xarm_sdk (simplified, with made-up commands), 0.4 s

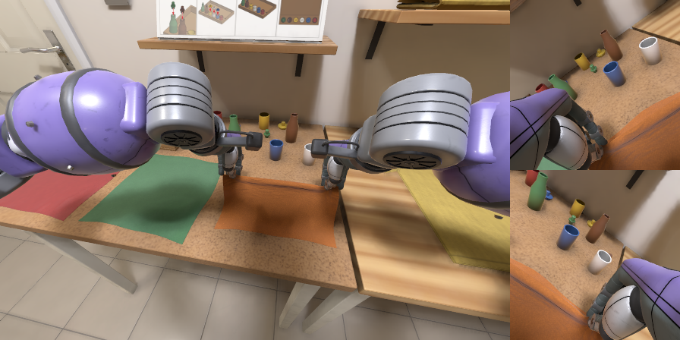R 493 -104 83, 0 0 -100, 100 -1 0, 0, tips 14 48 121, 18 56 126, 4 54 124, -12 50 122. L 497 103 84, 0 0 -100, -100 1 0, 0, tips 15 -48 121, 24 -55 125, 5 -56 124, -12 -51 122. Base. Head 8 42. Camera 213 12 362, 74 10 -67, 14 -99 0
right.set_servo_cartesian([492.8, -104.2, 83.4, -179.9, -0.1, 89.6])
right.set_gripper_position(0)
right.move_thumb(13.6, 47.6, 121.3)
right.move_index(18.4, 56.1, 125.6)
right.move_middle(4.0, 54.3, 124.0)
right.move_ring(-12.4, 50.2, 121.8)
left.set_servo_cartesian([497.4, 102.7, 84.4, -180.0, -0.1, -90.5])
left.set_gripper_position(0)
left.move_thumb(15.3, -47.6, 121.2)
left.move_index(24.4, -55.0, 125.1)
left.move_middle(4.7, -55.6, 124.4)
left.move_ring(-12.4, -51.0, 121.7)
base.move(0.0, 0.0, 0.0)
head.move(8.0, 42.0)

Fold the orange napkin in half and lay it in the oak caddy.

right.set_servo_cartesian([493.0, -105.2, 89.7, -179.9, 0.1, 89.5])
right.move_thumb(18.9, 69.1, 109.0)
right.move_index(19.5, 36.9, 117.4)
right.move_middle(5.0, 48.5, 121.3)
right.move_ring(-12.4, 50.1, 121.8)
left.set_servo_cartesian([497.1, 103.7, 90.8, -180.0, 0.0, -90.5])
left.move_thumb(18.5, -69.7, 109.2)
left.move_index(19.9, -37.8, 117.0)
left.move_middle(5.0, -47.6, 120.4)
base.move(-0.1, 0.0, 0.0)
